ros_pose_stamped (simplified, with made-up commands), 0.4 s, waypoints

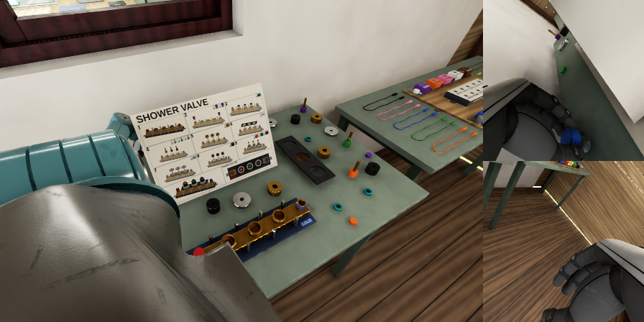R 329 -413 189, 0 0 -100, 100 9 0, 30, tips 15 24 125, 24 69 125, 6 69 125. L 252 766 35, 20 21 -96, -98 0 -21, 21, tips 15 -27 125, 24 -62 126, 6 -64 126. Base. Head 55 45. Camera 84 66 627, 40 58 -71, 82 -57 0
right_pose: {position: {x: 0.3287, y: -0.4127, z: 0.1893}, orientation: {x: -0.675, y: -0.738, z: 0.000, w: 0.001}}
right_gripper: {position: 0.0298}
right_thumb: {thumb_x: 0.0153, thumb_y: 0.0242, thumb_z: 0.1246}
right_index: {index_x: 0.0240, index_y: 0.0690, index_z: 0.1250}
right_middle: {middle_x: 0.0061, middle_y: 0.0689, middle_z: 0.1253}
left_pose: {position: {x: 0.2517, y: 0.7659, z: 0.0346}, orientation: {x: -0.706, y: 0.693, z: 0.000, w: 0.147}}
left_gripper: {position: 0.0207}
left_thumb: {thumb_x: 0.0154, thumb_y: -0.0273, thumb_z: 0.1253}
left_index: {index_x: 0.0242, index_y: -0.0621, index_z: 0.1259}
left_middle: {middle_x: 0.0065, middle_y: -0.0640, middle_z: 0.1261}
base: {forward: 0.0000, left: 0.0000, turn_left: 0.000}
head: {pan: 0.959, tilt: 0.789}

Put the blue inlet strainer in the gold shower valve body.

right_pose: {position: {x: 0.3287, y: -0.4125, z: 0.1894}, orientation: {x: -0.675, y: -0.738, z: 0.000, w: 0.001}}
right_gripper: {position: 0.0297}
right_thumb: {thumb_x: 0.0150, thumb_y: 0.0248, thumb_z: 0.1246}
right_index: {index_x: 0.0240, index_y: 0.0691, index_z: 0.1250}
right_middle: {middle_x: 0.0060, middle_y: 0.0690, middle_z: 0.1253}
left_pose: {position: {x: 0.2483, y: 0.7669, z: 0.0448}, orientation: {x: -0.703, y: 0.696, z: -0.001, w: 0.147}}
left_gripper: {position: 0.0035}
left_thumb: {thumb_x: 0.0164, thumb_y: -0.0459, thumb_z: 0.1195}
left_index: {index_x: 0.0230, index_y: -0.0542, index_z: 0.1232}
left_middle: {middle_x: 0.0056, middle_y: -0.0562, middle_z: 0.1224}
base: {forward: 0.0001, left: -0.0001, turn_left: 0.000}
